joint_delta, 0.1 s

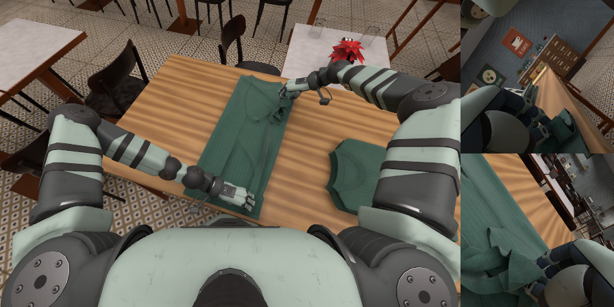R joints 107 34 31 60 -11 -49 -87, 624 -229 886, 10 14 -98, 31 94 17, 0, tips 15 40 101, 20 52 105, 3 51 105, -10 45 102. L joints 91 29 41 132 -14 -4 -124, 209 -54 833, -16 -50 -85, 27 80 -53, 0, tips 15 -40 102, 19 -50 106, 4 -46 104, -11 -43 102. Torso joints 686. Base. Head 0 63. Camera 118 -1 1399, 45 0 -89, 0 -100 0

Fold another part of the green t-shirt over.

R525477482503515516499500t503524484i496479491m501489495r500501500 L503500500503502503501500t503472482i497522490m500509495r500500500 B500500500
